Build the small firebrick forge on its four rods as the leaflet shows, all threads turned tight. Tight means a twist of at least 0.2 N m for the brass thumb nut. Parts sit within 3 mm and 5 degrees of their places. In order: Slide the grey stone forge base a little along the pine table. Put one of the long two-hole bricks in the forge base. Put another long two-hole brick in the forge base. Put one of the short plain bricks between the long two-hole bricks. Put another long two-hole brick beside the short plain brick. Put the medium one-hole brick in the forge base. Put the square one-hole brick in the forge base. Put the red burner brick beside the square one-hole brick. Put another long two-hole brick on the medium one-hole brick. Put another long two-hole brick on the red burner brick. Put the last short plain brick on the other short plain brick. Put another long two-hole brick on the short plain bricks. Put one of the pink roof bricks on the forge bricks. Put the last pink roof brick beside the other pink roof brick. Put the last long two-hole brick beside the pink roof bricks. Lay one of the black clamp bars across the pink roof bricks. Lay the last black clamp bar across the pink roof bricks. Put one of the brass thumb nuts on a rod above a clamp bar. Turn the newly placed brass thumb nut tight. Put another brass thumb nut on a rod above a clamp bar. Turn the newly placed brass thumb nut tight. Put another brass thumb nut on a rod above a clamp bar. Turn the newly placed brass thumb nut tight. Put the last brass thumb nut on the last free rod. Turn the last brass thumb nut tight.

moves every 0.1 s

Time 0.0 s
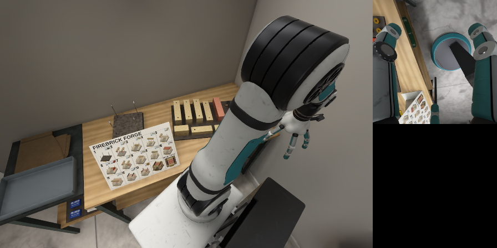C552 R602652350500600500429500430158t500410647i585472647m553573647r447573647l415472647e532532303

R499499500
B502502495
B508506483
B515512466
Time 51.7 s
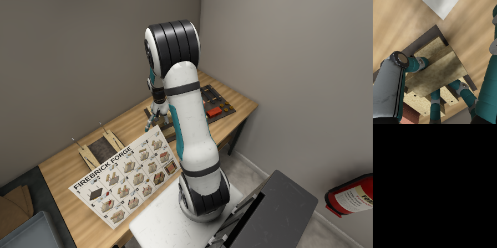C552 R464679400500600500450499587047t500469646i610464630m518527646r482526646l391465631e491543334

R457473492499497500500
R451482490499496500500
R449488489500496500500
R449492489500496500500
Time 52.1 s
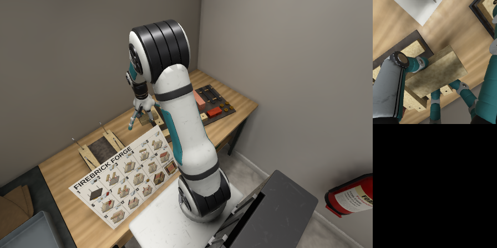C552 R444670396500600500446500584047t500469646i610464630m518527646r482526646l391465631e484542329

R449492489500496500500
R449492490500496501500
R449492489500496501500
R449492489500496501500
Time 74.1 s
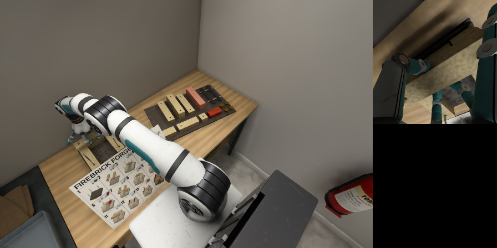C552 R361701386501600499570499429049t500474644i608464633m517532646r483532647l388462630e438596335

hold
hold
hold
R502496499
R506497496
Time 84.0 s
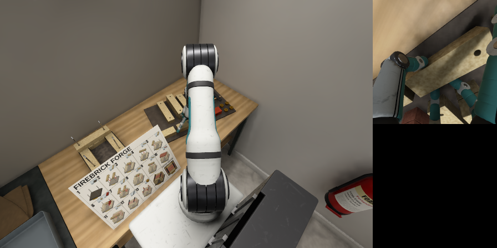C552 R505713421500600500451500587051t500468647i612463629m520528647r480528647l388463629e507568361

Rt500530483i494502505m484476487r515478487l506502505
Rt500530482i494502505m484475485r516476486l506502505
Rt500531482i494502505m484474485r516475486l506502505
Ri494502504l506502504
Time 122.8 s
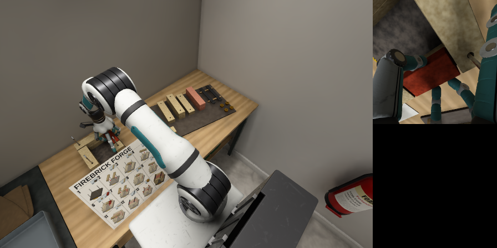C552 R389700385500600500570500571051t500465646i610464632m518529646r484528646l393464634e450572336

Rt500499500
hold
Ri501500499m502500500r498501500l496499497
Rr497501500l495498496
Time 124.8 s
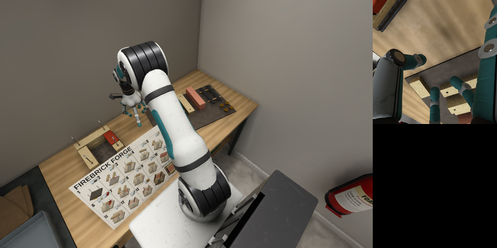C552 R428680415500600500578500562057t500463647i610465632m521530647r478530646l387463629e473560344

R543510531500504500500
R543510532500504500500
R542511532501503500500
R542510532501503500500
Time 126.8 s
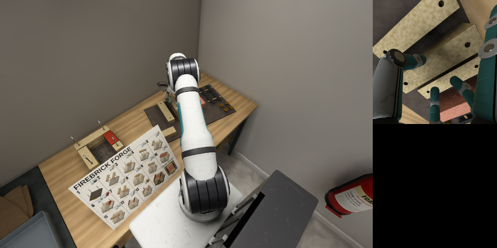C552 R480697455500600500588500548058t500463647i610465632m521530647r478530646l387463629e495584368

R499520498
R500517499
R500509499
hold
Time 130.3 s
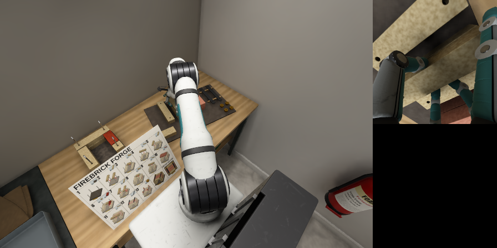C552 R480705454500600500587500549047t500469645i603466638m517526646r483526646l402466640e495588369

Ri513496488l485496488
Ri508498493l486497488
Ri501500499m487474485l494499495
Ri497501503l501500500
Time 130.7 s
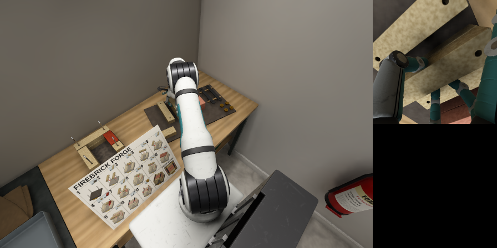C552 R480705454500600500587500549047t500469645i614463628m517526646r482526646l386462627e495588369

Rl504501503
hold
hold
hold
R497483496
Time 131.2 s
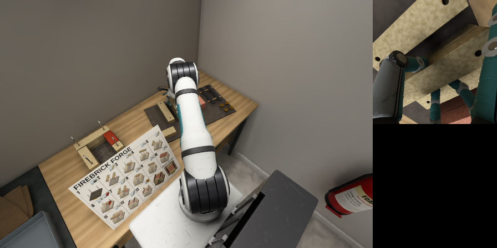C552 R480705454500600500587500549047t500469645i611463631m517526646r482526646l390463630e495588369

R492469492500499500500
R480464483
R470469473500498500500
R462474467500497500500
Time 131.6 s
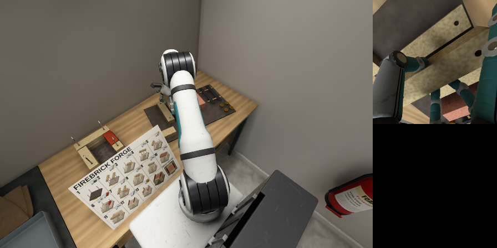C552 R472693448500600500586500550047t500469645i611463631m517526646r482526646l390463630e492576363

R459480464500497500500
R458484463500497500500
R459484463
R459483463499498500500
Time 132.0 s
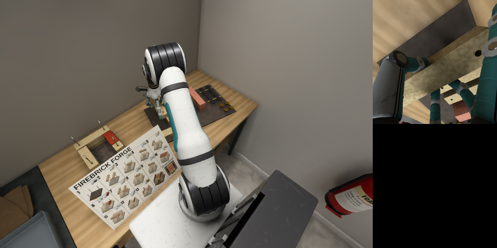C552 R452685431500600501584499554047t500469645i611463631m517526646r482526646l390463630e484565354

R459483464499497500500
R459484464500497500500
R459484464500497500500
R459483464499497501500
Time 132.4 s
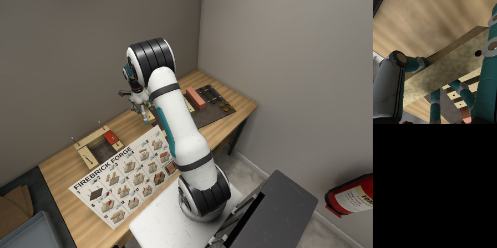C552 R434679416501600501582499558047t500469645i611463631m517526646r482526646l390463630e477558345

R460483465499497501500
R460484464500497500500
R459483464500497500500
R459484464
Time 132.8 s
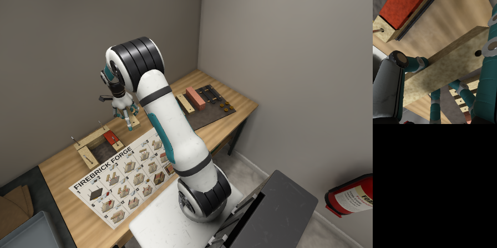C552 R418673403500600501579499561047t500469645i611463631m517526646r483526646l390463630e471553336

R460484465499498500500
R460484465500497500500
R460483464500497501500
R459483464500497501500
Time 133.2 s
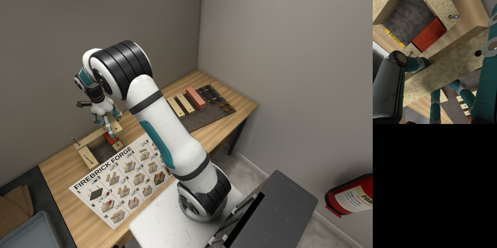C552 R401667388500600501577499564047t500469645i611463631m517526646r483526646l390463630e465552328

R460483465499497501500
R460484465499497500500
R460484465500497500500
R460485465500497501500
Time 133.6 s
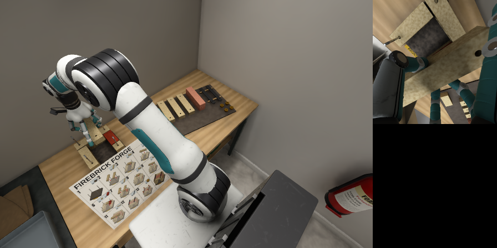C552 R380660371501600501574499567047t500469645i611463631m517526646r483526646l390463630e459553321

R460488465500497501500
R463502467
R468517472499498500500
R481526483
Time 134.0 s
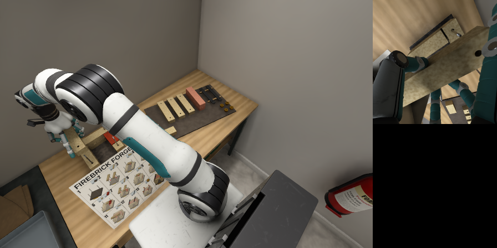C552 R365663358501600500572499570047t500469645i611463631m517526646r483526646l390463630e450558317

R493526493500499501500
R500515498
R502504500
R502498500
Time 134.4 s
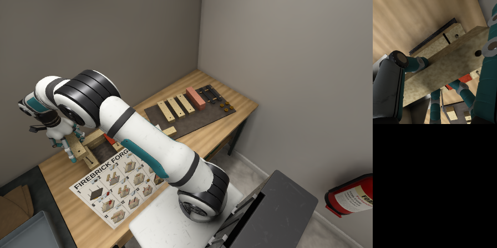C552 R364669357500600500571500570047t500469645i611463631m517526646r483526646l390463630e447562317

hold
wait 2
R502499501
R503499501
hold
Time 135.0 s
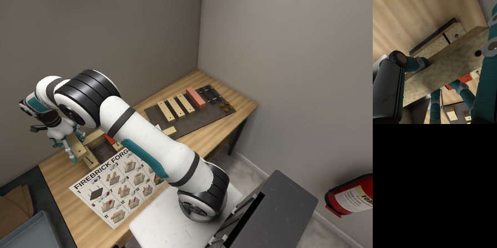C552 R364669357500600500571500570047t500469645i611463631m517526646r483526646l390463630e447562317

hold
hold
R501502500
R501505500
R501507500
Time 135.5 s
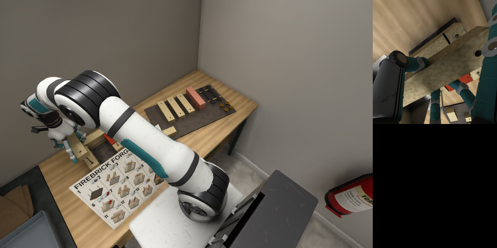C552 R364671357500600500571500570047t500469645i611463631m517526646r483526646l390463630e447562318

R501507500
hold
R502500500
hold
hold
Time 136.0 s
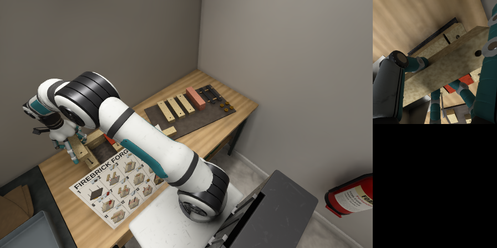C552 R364673357500600500571500570047t500469645i611463631m517526646r483526646l390463630e446563318

R502510500
R501523500
R501534500
R501535500
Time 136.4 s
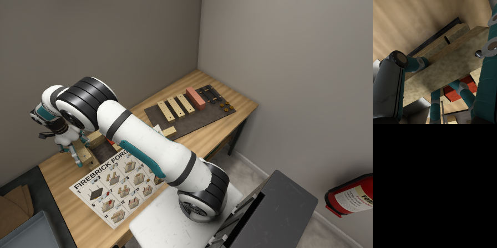C552 R364685357500600500571500570047t500469645i611463631m517526646r483526646l390463630e443568319

R502532500
R502524500
R502512500
R501502500
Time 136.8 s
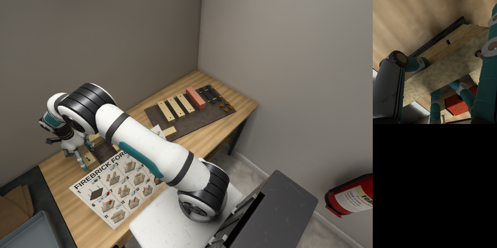C552 R364694357500600500571500570047t500469645i611463631m517526646r483526646l390463630e441573321

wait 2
R502499500t500517493m493486494r507486494
Rt500499500m500499500r500499500
Rm500501500r500501500
Rm500501500r500501500
Rt500501500m500501500r500501500
Rt500500499m501500500r499500500
Rt500499499m501501499r498501499
Rm502501499
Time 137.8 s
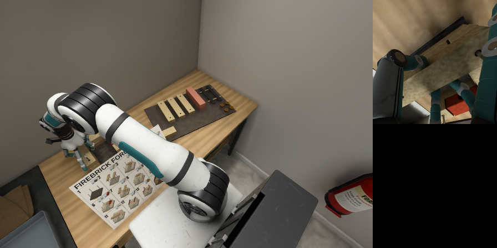C552 R364694357500600500571500570053t500465645i611463631m518529646r481528646l390463630e440573321

Rm501501500
hold
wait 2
R501484500m500499500r501500501
R503469501
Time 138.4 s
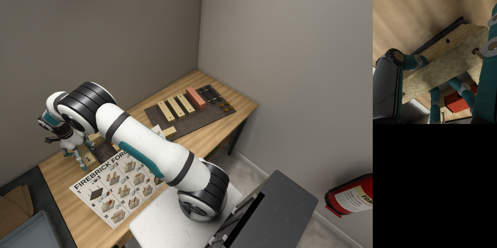C552 R364690357500600500571500570054t500465645i611463631m520529646r480529646l390463630e441572320

R509457507
R518457515500501500500t500500501i501500499m501501500r499500500l499500499
R529468525500502500500t500499501l498500499
R538484532499503500500i502500498m502501500r498501500
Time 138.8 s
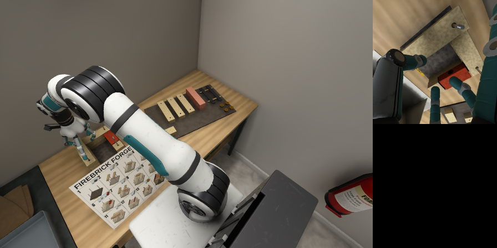C552 R373675365500600500572500569055t500465646i611463630m520530646r480529646l388463629e449562321

R541498535499504500500t500499501
R541505536500503499500t500499501
R541509536501503499500
R541509536500503500500
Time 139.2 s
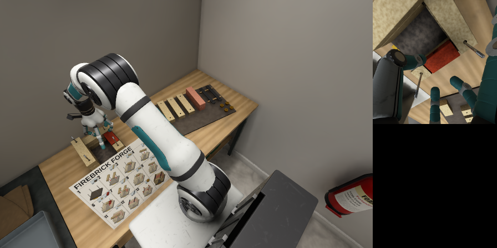C552 R390678380500600500576500565057t500463647i613463629m521530646r479530646l388463629e456558327

R542509536500503500500
R542509536500503500500
R542509536501503500500
R541509536501503500500
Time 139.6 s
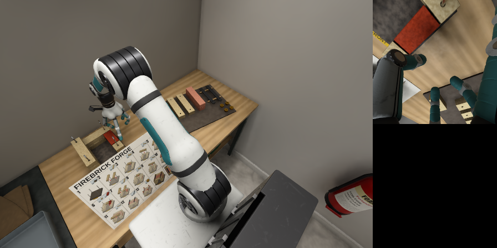C552 R407682396500600500579500562057t500463647i613463629m522530646r479530646l388463629e463558335

R542509536500503500500
R541509536500503500500
R541509536500503500500
R541509535501504499500
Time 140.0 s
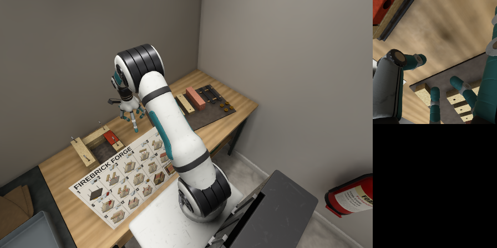C552 R425686411500600499581501558057t500463647i613463629m522530646r479530646l388463629e470561344

R542509536501504499500
R541509535500503500500
R541508536500503500500
R541509535501503500500
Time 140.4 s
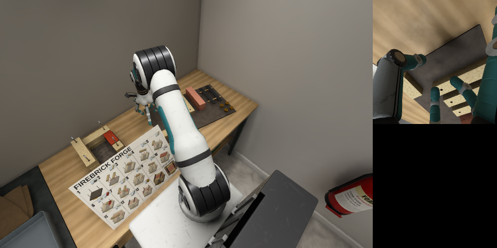C552 R442690427500600500584500554057t500463647i613463629m522530646r479530646l388463629e477566352

R541509535501503500500
R540510535500503500500
R539514534500503500500
R535520530501503500500
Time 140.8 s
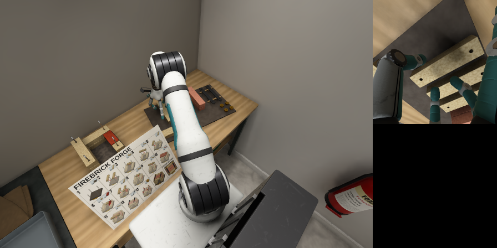C552 R459696442500600499587501550057t500463647i613463629m522530646r479530646l388463629e484575361

R523524519
R511524508
R503515502
hold
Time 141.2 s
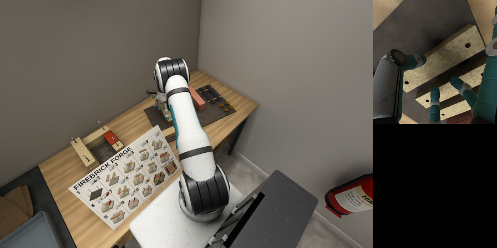C552 R463705446500600500587500549057t500463647i613463629m522530646r479530646l388463629e487583365

hold
R501499498
R501501498
R500508499
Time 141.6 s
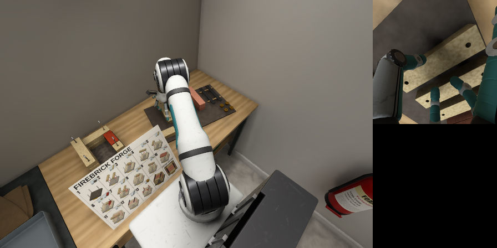C552 R463705445500600500587500549057t500463647i613463629m522530646r479530646l388463629e487583365

R500517499500501500500
R500520498
R500517498
R500509499
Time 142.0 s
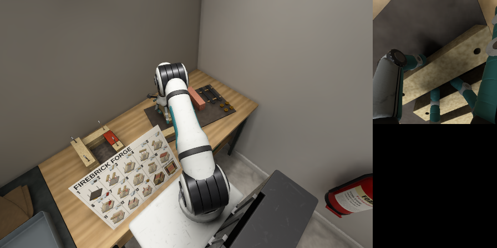C552 R463713445500600500587500548057t500463647i613463629m522530646r479530646l388463629e486588367

hold
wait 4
R500499498
hold
hold
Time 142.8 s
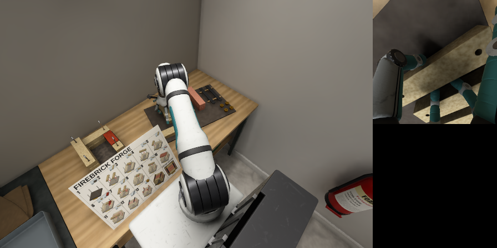C552 R463713445500600500587500549057t500463647i613463629m522530646r479530646l388463629e486588367

R500499499
hold
Rt500502500r500499501
Rt500506500m498497501r502497501
hold
Rt500506500m498496501r503495500
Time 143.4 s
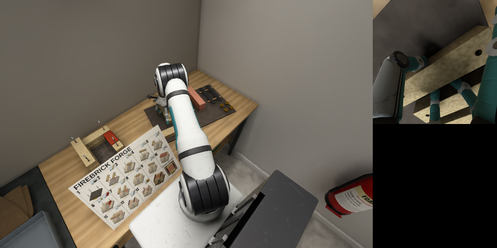C552 R463713445500600500587500549052t500467648i613463629m521528647r480528647l388463629e486588367

Rt500507497m497496498r504495498
Rt500519491i496501504m490486493r510486493l504502504
Rt500529483i494502505m484478487r516478487l506502505
Rt500529483i494502505m485478487r515477486l506502505
Rt500530483i494502505m485477487r515476486l506502505
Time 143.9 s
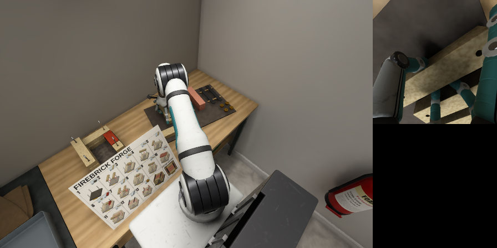C552 R463714445500600500587500549048t500470646i609465633m518527646r482527646l392465633e486588367

Rt500530483i494502505m485476486r515475486l506502505
Rt500531482i494502505m485475486r515474486l506502505
Ri494502504r515474485l506502504
Ri494502504l506502504
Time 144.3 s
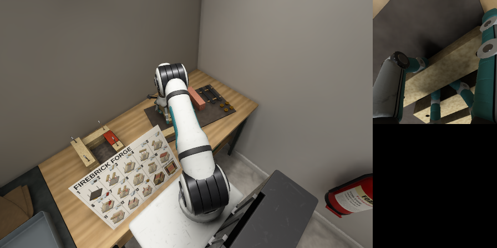C552 R463714445500600500587500549048t500470646i601467639m518527646r482527646l399467639e486588367

hold
R500497499i494503504r514474485l506503504
hold
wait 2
Rt500530482i511496491m486475485l489496491
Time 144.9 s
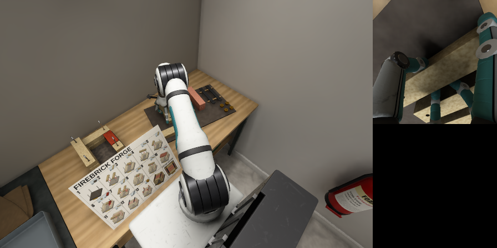C552 R463713445500600500587500549048t500470646i598467641m518527646r482527646l402467641e486588367

Ri515495488l485495488
Ri516495487l484496487
Ri511497490m487475486l489497490
Ri502500499l498500498
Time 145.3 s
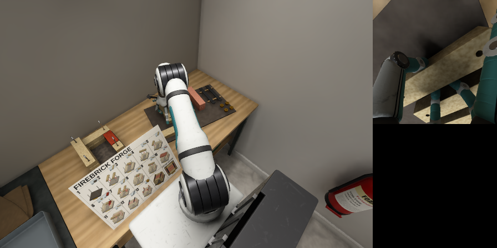C552 R463713445500600500587500549048t500470646i614462627m518527646r482527646l386462628e486588367

Ri497501503l502501502
Rl504501504
hold
hold
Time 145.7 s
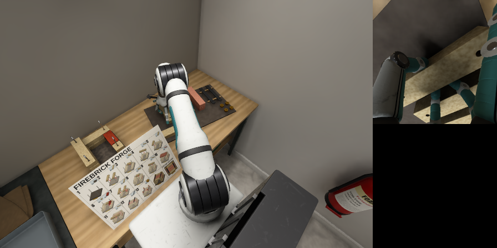C552 R463713445500600500587500549048t500470646i611463630m518527646r482527646l389463631e486588367

R495487495500499500500
R489476489
R478471480500498500500
R469473471500496500500
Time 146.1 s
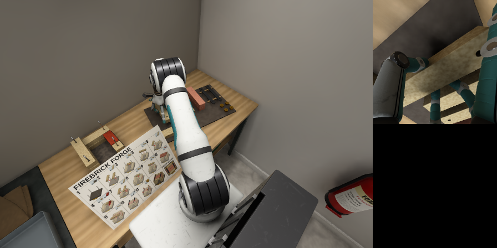C552 R456705439500600500586500551048t500470646i611463631m518527646r482527646l390463631e484581364

R465473468500496500500
R465473468500496500500
R465474469500496500500
R465475469499496500500
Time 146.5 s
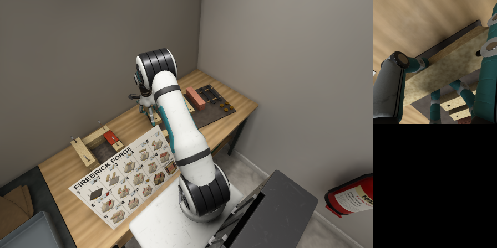C552 R441694426500600501583500556048t500470646i611463631m518527646r482527646l390463631e478569355

R465475469499497500500
R465474469500497500500
R465474468500496500500
R465474468499496500500
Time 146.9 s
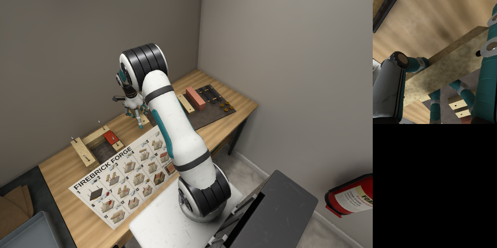C552 R428685415500600501580499560048t500470646i611463631m518527646r482527646l390463631e472561345

R466474469499496500500
R466475469500496500500
R466475469500496501500
R466474469500497501500
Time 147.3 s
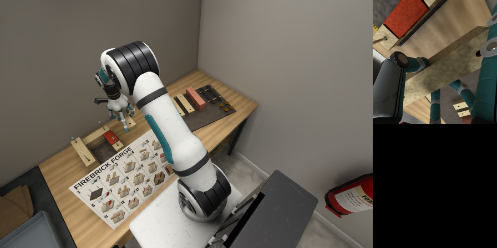C552 R411674400500600500576500565048t500470646i611463631m518527646r482527646l390463631e468556336

R466474470500497500500
R465476470499496500500
R465480469499496500500
R468487470500496500500
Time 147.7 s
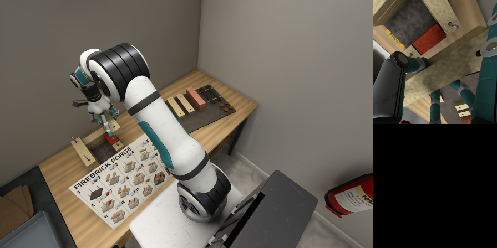C552 R397665388501600500573499568048t500470646i611463631m518527646r482527646l390463631e463553329

R478502480
R490515490500499501500
R499514498
hold
